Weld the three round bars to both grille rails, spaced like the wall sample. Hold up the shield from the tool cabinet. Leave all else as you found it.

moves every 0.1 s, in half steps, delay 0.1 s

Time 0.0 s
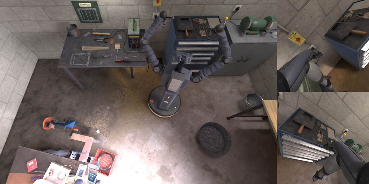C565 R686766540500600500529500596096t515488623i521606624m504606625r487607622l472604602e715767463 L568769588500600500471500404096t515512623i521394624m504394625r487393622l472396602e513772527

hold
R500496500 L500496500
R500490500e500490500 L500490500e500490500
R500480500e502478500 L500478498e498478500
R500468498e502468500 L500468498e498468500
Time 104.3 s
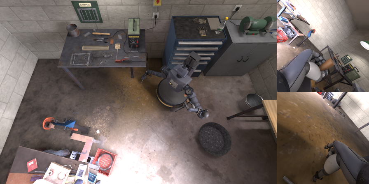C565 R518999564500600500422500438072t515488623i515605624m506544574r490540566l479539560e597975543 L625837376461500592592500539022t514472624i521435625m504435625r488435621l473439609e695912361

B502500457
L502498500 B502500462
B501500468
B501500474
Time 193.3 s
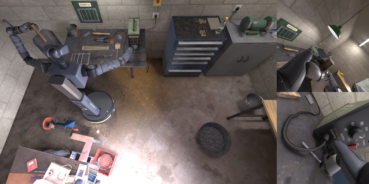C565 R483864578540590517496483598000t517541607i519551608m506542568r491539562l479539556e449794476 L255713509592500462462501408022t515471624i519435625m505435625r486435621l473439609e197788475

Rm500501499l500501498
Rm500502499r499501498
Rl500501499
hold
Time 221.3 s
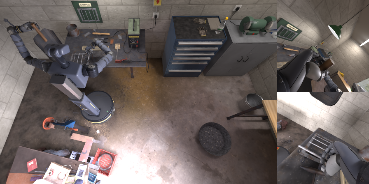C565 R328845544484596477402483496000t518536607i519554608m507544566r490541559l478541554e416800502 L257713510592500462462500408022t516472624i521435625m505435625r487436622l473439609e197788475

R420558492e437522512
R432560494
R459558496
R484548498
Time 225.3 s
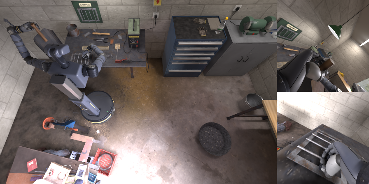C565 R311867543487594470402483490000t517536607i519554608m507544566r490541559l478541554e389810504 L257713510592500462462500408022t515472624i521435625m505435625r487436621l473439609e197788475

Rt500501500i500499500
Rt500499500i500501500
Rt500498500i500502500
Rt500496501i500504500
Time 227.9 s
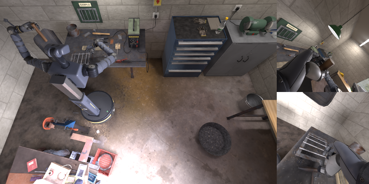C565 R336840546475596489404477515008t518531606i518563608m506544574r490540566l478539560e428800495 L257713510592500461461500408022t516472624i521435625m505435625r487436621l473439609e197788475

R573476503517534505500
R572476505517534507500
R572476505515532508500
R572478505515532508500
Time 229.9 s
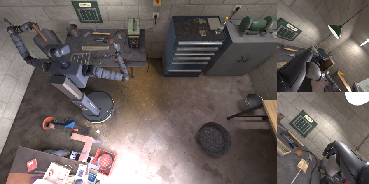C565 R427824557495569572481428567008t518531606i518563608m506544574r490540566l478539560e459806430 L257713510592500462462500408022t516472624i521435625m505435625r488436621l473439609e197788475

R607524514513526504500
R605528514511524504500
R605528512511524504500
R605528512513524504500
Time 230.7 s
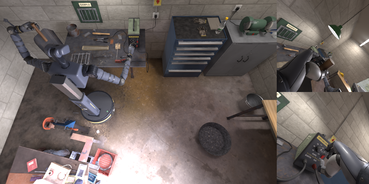C565 R477836563520556581510417555008t518531606i518563608m506544574r490540566l478539560e443829436 L257713510592500462462500408022t515472624i521435625m505435625r488435622l473439609e197788475

R558516507506514501500
R531508503
hold
R502498498500502500500
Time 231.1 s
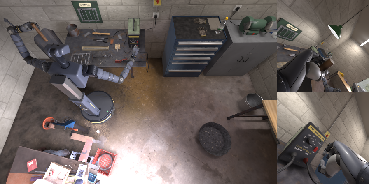C565 R487839565525553581515415551008t518531606i518563608m506544574r490540566l478539560e441831440 L257713510592500462462500408022t515472624i521435625m505435625r488435622l473439609e197788475

hold
R500500500
hold
Rt512506502i500505503m499500505r500500501
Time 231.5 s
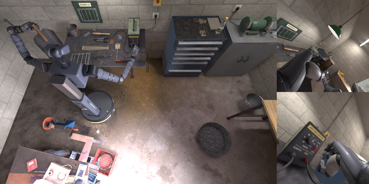C565 R487839564526553581516415550008t518531606i518563608m506544574r490540566l478539560e441831441 L257713510592500462462500408022t515472624i521435625m505435625r488435622l473439609e197788475

Rt534522500i497536510m498511532r500500517l501499506
Rt544539489i504564500m497554551r497527548l497508530
Rt533550475i506565485m498598526r493578545l487542543
Rt507551468i508540480m500594491r493597513l480577520 Lt505463484m499511496r500506498
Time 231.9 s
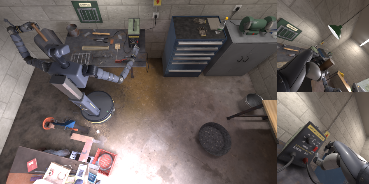C565 R487839564526553581516415550014t552551607i516602618m504558612r489542591l480539572e441831441 L257713510592500462462500408022t515472624i521435625m505435625r488435622l473439609e197788475

Rt491536476i507516488r496572482l485567497
Rt491516488i504503497m501511492r500521488l495531489
Rt496501500i503496504m500492507r501502498l499507494
Rt496492510i502490510m500449522r502473515l500495504
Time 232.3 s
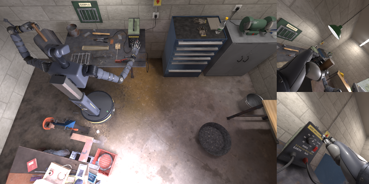C565 R487839564526553581516415550027t559603574i526641599m504649607r483637605l460614593e441831441 L257713510592500462462500408022t516472624i521435625m503436625r487436621l473439609e197788475

Rt489485517i502479517m501404498r505423507l507461512
Rt480481516i502476517m501409455r506406466l516427491
Rt478485511m500449442r505437441l516435460
Rt485492504i500490505r502481454l516470455
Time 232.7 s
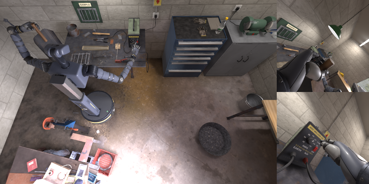C565 R487839564526553581516415550000t547588591i529620616m505551604r488556608l462567603e441831441 L257713510592500462462500408022t516472624i521435625m503436625r487436621l473439609e197788475

Rt494497500i500495502l504496473
Rt499498500m500500494l499500491
R500500502i500499500m500501495r500501496l500501496
R507508517t500498500
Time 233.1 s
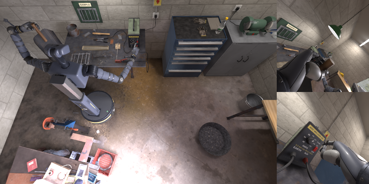C565 R487839564526553581516415550000t533579594i529610622m505539566r490537562l477537556e441831441 L257713510592500462462500408022t516472624i521435625m503435625r487436621l473439609e197788475

R511520533
R513526547
R514526548
R510518541
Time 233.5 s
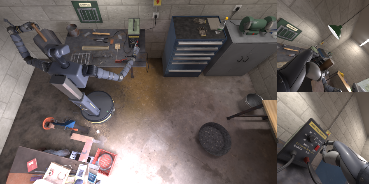C565 R489842571526553581516415550000t533578594i529610621m505540564r490538559l478538555e440830449 L257713510592500462462500408022t516472624i521435625m503436625r487436621l473439609e197788475

R507510529
R503502522
R501498518
R501500518
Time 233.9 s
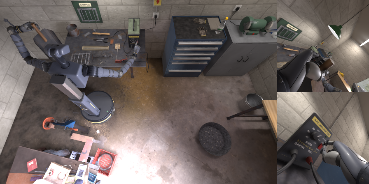C565 R491845578526553581516415550000t533578594i529610621m505540564r490538559l478538555e438828459 L257713510592500462462500408022t516472624i521435625m503435625r487436621l473439609e197788475

R501502518
R500502514
hold
Lt503463484m501510496
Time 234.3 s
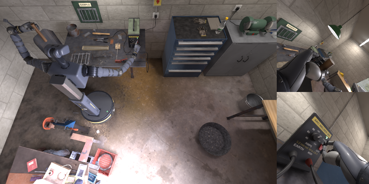C565 R491844580526552582515414549000t533578594i528607622m505540564r490538559l478538555e437827462 L257712509592500461461500408022t516472624i521435625m503436625r487436621l473439609e197788475

R500506512
R499506508
R501506492i501504499
R500504472
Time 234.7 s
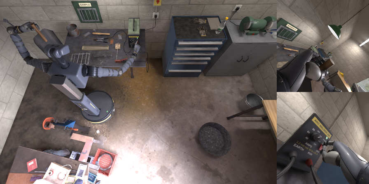C565 R491844580526551582515414549000t533578594i528607622m505540564r490538559l478538555e437827462 L257712509592500461461500408022t515472624i521436625m504435625r487436622l473439609e197788475

R496490446i501503499
R489474427496500501500i501500500
R474468425490496502500i500499500
R463472431482490501500 L502498498
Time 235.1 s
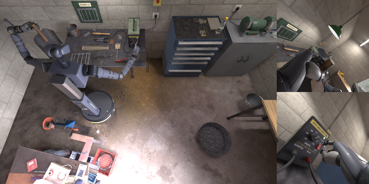C565 R488841568526554580516416552000t533578594i529611621m505540564r490538559l478538555e442829443 L257713510592500462462500408022t515472624i521436625m504435625r487436622l473439609e197788475

R455484446474486502500
R451498461468484503500 L500498500
R450502467466484501500
R452502465466482501500
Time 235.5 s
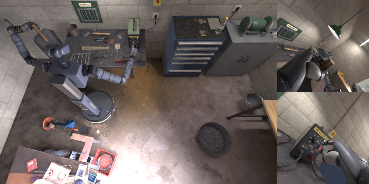C565 R478839557518570570511428569000t533578594i529610621m505540564r490538559l478538555e456812428 L257713510592500462462500408022t515472624i521436625m504435625r487436622l473439609e197788475

R454502463466482501500
R454502465466484501500
R459504470470486503500
R467502473476488502500
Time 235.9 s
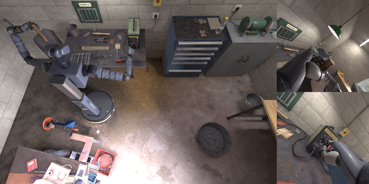C565 R468841549510585552502448585000t533578594i529610621m505540564r490538559l478538555e465786428 L257712510592500462462500408022t515472624i521436625m504435625r487436622l473439609e197788475

R473500472476490502500
R471502472476490502500
R465504471476488502500
R461508470472486502500
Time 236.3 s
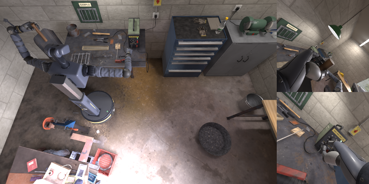C565 R462841544506592539496461592000t533578594i529610621m505540564r490538559l478538555e466778428 L257713510592500462462500408022t515472624i521436625m504435625r487436622l473439609e197788475

R455506469470484503500
R450504467468484503500
R452504467468484501500
R457502470470486501500
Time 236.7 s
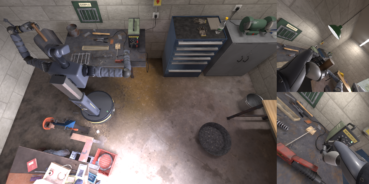C565 R452843535501599516485485598000t533578594i529610621m505540564r490538559l478538555e466777429 L257713510592500462462500408022t515472624i521436625m504435625r487436622l473439609e197788475

R468504477476488502500
R479502485484492502500
R491500493
hold
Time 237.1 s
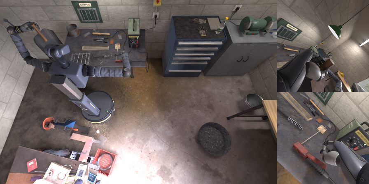C565 R446843530500600501478499598000t533578594i529610621m505540564r490538559l478538555e466778430 L257713510592500462462500408022t515472624i521436625m504435625r487436622l473439609e197788475

hold
hold
hold
R500502500
hold
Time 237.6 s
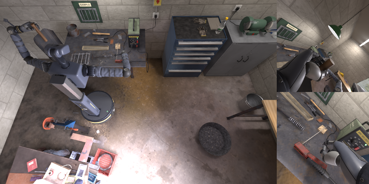C565 R445843530500600500478500597000t533578594i529610621m505540564r490538559l478538555e466778430 L257713510592500462462500408022t515472624i521436625m504435625r487436622l473439609e197788475

hold
hold
Rt500499502m500500501
Rt499487515i498499502m500498511r500499503l500499500 Lt505463484i499521492
Rt495461529i495498503m500508538r500498525l502495511
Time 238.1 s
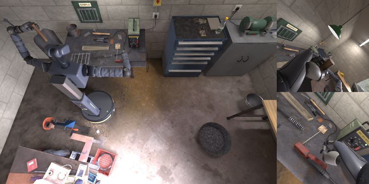C565 R445843530500600500478500597000t533578595i529610621m505540564r490538559l478538555e466778430 L257713510592500462462500408022t515472624i521436625m504435625r487436622l473439609e197788475

Rt489435528i493496503m499536555r498522555l500503537
Rt487434515m499559545r497556557l496536551
Rt487448500m499550521r498568532l489566533
Rt492472495m499527503r499546506l495561508
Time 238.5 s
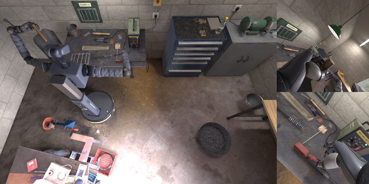C565 R445843530500600500478500597059t523516628i522606624m505573622r488559616l476542596e466778430 L257713510592500462462500408022t515472624i521435625m504435625r487436622l473439609e197788475

Rm500515499r500520498l500529495
Rl501510496
Rr500502499l501505498
R500510498t500508501i499491501m500494500r500496499l501500500
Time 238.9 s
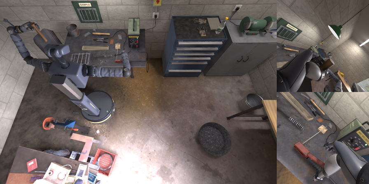C565 R445843530500600500478500597096t515489623i522606624m504605625r487606622l471601604e466778430 L257713510592500462462500408022t515472624i521435625m504435625r487436622l473439609e197788475

R500530500m500494500
R500548500t500513501i500486501m500488500r500489500l500493504
R500558502t500513500i500487500m500487500r500487500l500489504
R500560500t500513500i500487500m500487500r500487500l500489504
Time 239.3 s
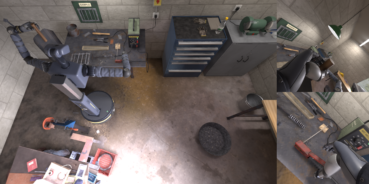C565 R445849530500600500478500597084t515498624i521595625m504598625r488600621l472598606e466781431 L257713510592500462462500408022t515472624i521435625m504435625r487436622l473439609e197788475

R498552500t500512500i500489500m500488500r500488500l500491502
R498540500i500494500m500488500r500488500l500488500
R500532500t500505500i500495500m500494500r500489500l500494500
R502524498t500503500i500495500m500495500r500495500l500496500
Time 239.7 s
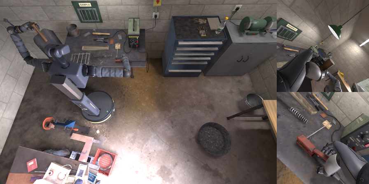C565 R445860531500600500478500597052t515513624i521580625m504581625r488582621l472583610e465786433 L257713510592500462462500408022t515472624i521435625m504435625r487436622l473439609e197788475

Rt500503500m500497500r500497500l500498500
R500502500t500499500i500500501m500500501
Rt500508499i500496500m500498500
R500498500t500502500i500497500r500498500l500498500
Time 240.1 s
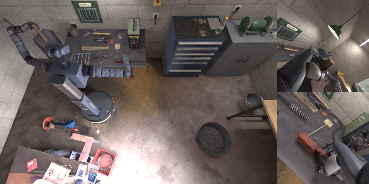C565 R445864530500600500478500597046t515516624i521576626m504577626r488576621l472578609e465787434 L257713510592500462462500408022t515472624i521435625m504435625r487436622l473439609e197788475

Rt500509501i500489500m500489500r500490500l500490500
Rt500510501i500489500m500488500r500488500l500488500
Rt500511500i500493500m500493500r500493500l500495500
Rt500502499i500501499m500495499r500495500l500496500
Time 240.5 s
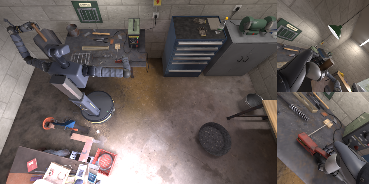C565 R445863531500600500478500597028t515525625i521568626m504567626r488567622l472569609e465787434 L257713510592500462462500408022t515472624i521435625m504435625r487436622l473439609e197788475

Rt501515496i500489497r500495500l500494500
Rt503528490i499481494m500494497r500495500 Lt504463484m501511496r500505499
Rt504538484i499476492m500491496
Rt504537483r500495498
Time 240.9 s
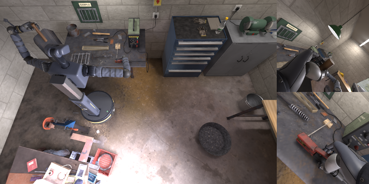C565 R445864530500600500478500598023t516527624i521567626m504564625r488561622l472562609e465787434 L257713510592500462462500408022t515472624i521435625m504435625r487436622l473439609e197788475

Rt503536484i499476492m501490497r501494498l501499500
Rt503534486m501491497
Rt502531487i499478492r501495498
Rt502527490i500481494m500493497r500496499
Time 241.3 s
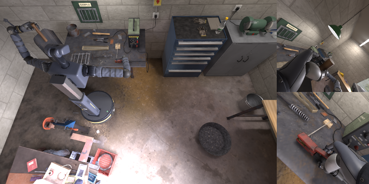C565 R445863530500600500478500597022t516528624i520567626m504564625r488560622l473561609e465787434 L257713510592500462462500408022t515472624i521435625m504435625r487436622l473439609e197788475

R500494500t501521493i501485496m500495498r500497499
R500482498504500499500t500519494i500486496
R500468498508500501500t500518495i500487497m500496499
R500460498510500502500t500517495
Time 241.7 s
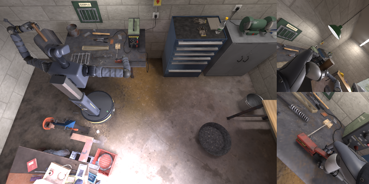C565 R445862530500600502478498597023t515527624i521567626m504564625r487560622l473561609e465785432 L257713510592500462462500408022t515472624i521435625m504435625r487436622l473439609e197788475

R500454498509500503500t500518494i500487496m500496498
R500450498509500503500t501518495
R500448500509500503500
R500450498509500503500t502524493i499486496m500495498
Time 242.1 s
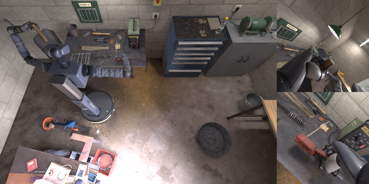C565 R445854530498600508478492597023t515526624i522566626m504564625r487561622l473561609e466780430 L257712510592500462462500408022t515472624i521435625m504435625r487436622l473439609e197788475

R500460498506500501500t502526491i499485495
R500478498i499484495r500496499
hold
L500500500
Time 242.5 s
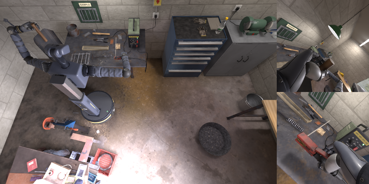C565 R445846530497599512478488597023t515527624i521566626m504564625r487561622l473561609e466775427 L257712510592500462462500408022t515472624i521435625m504435625r487436622l473439609e197788475

hold
Rt502524492i499485495m501495498r501495498
R500496498
R496492501502498500500 L506500497500502500500
